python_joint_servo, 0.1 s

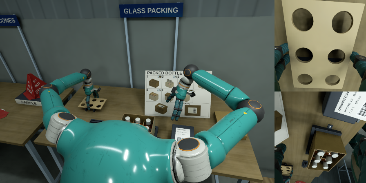R joints 83 58 -58 100 110 -87 -145, 428 -109 1034, -15 33 -93, -90 -43 -1, 126, tips 0 -75 145, 12 74 147, -12 74 147. L joints 68 71 -65 66 -89 81 -164, 519 475 891, 0 0 -100, -99 -11 0, 111, tips 0 64 146, 12 -63 147, -12 -64 147. Torso joints 485. Base. Camera -331 -223 1681, 76 31 -57, 33 -94 -6
right.servo_j([1.450, 1.011, -1.006, 1.746, 1.912, -1.518, -2.528])
right.gripper.move(0.126)
right.move_thumb(0.000, -0.075, 0.145)
right.move_index(0.012, 0.074, 0.147)
right.move_middle(-0.012, 0.074, 0.147)
left.servo_j([1.191, 1.242, -1.136, 1.157, -1.551, 1.417, -2.865])
left.gripper.move(0.111)
left.move_thumb(0.000, 0.064, 0.146)
left.move_index(0.012, -0.063, 0.147)
left.move_middle(-0.012, -0.064, 0.147)
torso.move(0.485)
base.move(0.000, 0.000, 0.000)

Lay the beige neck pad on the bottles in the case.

right.servo_j([1.445, 1.009, -1.008, 1.744, 1.911, -1.517, -2.531])
right.move_middle(-0.012, 0.073, 0.146)
left.servo_j([1.237, 1.279, -1.168, 1.219, -1.521, 1.439, -2.825])
left.gripper.move(0.096)
left.move_thumb(0.000, 0.052, 0.148)
left.move_index(0.012, -0.053, 0.148)
left.move_middle(-0.012, -0.054, 0.149)
torso.move(0.486)
